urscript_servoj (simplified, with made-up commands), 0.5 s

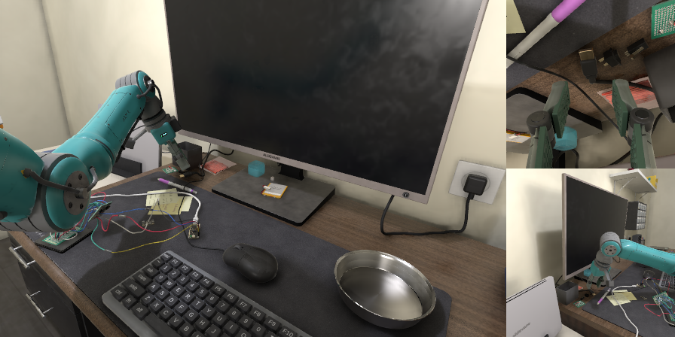R joints -37 39 69 -23 -94 -114, 958 382 64, 41 -18 -89, 53 85 8, 39. Camera 437 -256 387, 74 54 -39, 60 -80 3
servoj([-0.6460, 0.6848, 1.2007, -0.4013, -1.6333, -1.9957])
rq_move(151)

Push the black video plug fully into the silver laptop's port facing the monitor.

servoj([-0.6558, 0.7228, 1.1229, -0.4078, -1.6515, -2.0554])
